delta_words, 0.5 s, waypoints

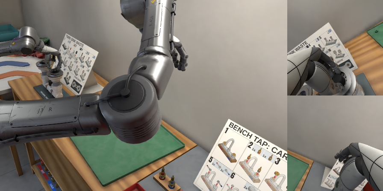R 79 353 770, 0 100 0, 89 0 47, 104, tips 9 -10 133, 25 112 135, 7 113 135, -11 113 131. L -463 636 1310, 0 100 0, -67 0 -74, 21, tips 15 -30 134, 27 -67 136, 7 -68 135, -11 -47 60. Base. Camera 843, 3 51 86, 100 -5 0

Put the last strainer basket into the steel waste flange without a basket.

R near 1 tipaway 0 L right 1 down 8 near 1 tipaway 0 close 14t501492498i499505499m500503499r500501500 B500500500
